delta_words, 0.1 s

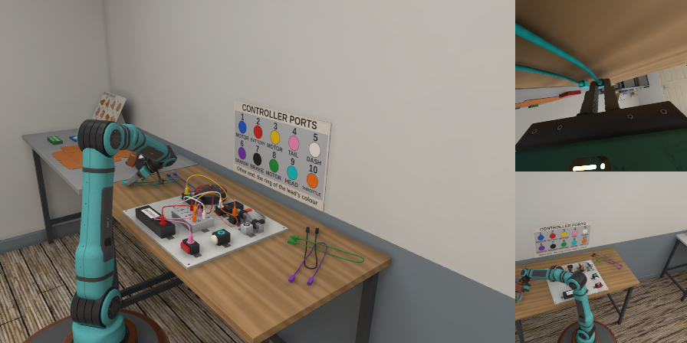R -599 702 1786, -81 59 -7, 8 0 -100, 12. Base. Camera 725, 1 33 94, 100 -3 0

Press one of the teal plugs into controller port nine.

R right 4 up 51 away 3 cw 3 close 12 B500500500
